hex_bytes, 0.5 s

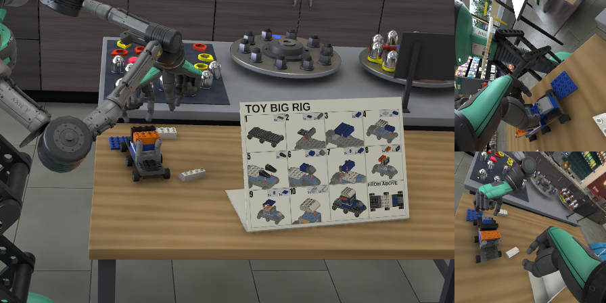R -62 735 1658, 1 100 0, 41 0 91, 5, tips 15 32 124, 16 59 125, 6 44 74, -10 40 66, -21 40 59. L -167 867 1845, 13 91 -39, 95 0 32, 28, tips 14 -18 125, 15 -77 126, 6 -44 74, -10 -40 66, -22 -39 59. Base. Camera 969, 4 46 89, 100 -8 0

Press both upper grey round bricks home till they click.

91C889B5D8117F7571F3D7F37A98237EA87782C8017FB8128047FF80D7FE7F27F5813802806800800800B71800800800800800800800800800800800800800800800800800800
